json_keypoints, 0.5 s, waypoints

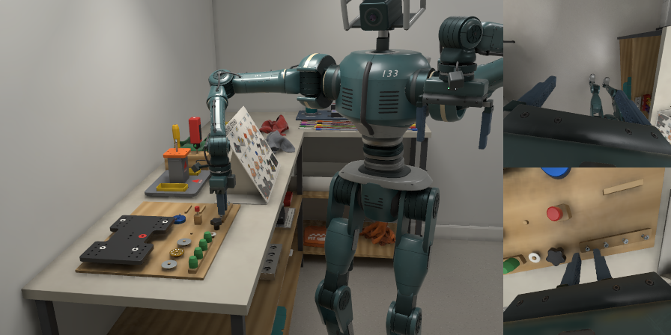R 390 -368 52, 0 0 -100, -90 -44 0, 24. L 476 325 392, 0 0 -100, 0 -100 0, 110. Base. Camera 1488 565 673, -76 -56 -32, -58 81 -4
{"right": {"points": [389.9, -367.3, 172.4, 409.9, -358.0, 52.4, 370.1, -377.3, 52.4]}, "left": {"points": [476.2, 325.0, 512.0, 476.2, 260.0, 391.9, 476.3, 390.0, 392.0]}, "base": [0.0, 0.0, 0.000]}

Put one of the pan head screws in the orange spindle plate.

{"right": {"points": [390.9, -375.0, 169.0, 408.3, -366.9, 49.0, 374.0, -383.6, 49.0]}, "left": {"points": [476.2, 325.3, 511.8, 476.2, 260.3, 391.8, 476.3, 390.3, 391.8]}, "base": [-0.1, 0.1, 0.000]}
